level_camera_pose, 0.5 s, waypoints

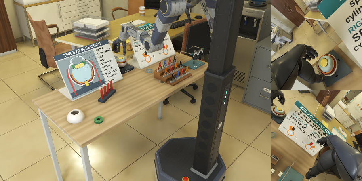R 332 543 1841, 0 100 0, -76 0 65, 96, tips 15 -12 123, 21 106 124, 4 106 125, -13 107 122, -28 104 102. L -125 737 1749, 0 100 0, 61 0 -79, 64, tips 15 -7 125, 21 -86 125, 4 -86 126, -12 -87 122, -27 -89 109. Base. Camera 891, -1 52 85, 100 2 0
R583636710500600500424500565096t500500500i500500500m500500500r500500500l500500500 L469684687500600500561500421064t500500500i500500500m500500500r500500500l500500500 B500500500

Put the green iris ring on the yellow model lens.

L475675654500600500583500444063t500501500
